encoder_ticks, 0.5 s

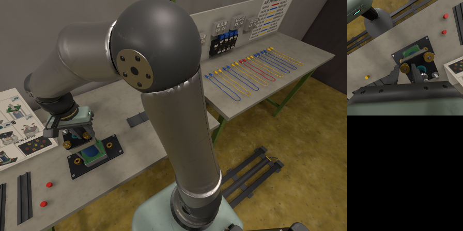R joints -12 12 22 111 -5 58 -122, 413 227 206, 0 0 -100, 37 93 0, 32. Torso joints 533. Base. Camera -3 110 678, 53 -33 -78, -53 -85 0
1914,2186,2299,3308,1988,2709,662,32,533,0,0,2048

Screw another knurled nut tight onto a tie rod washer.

1977,2192,2373,3310,1965,2708,148,1,533,0,0,2048
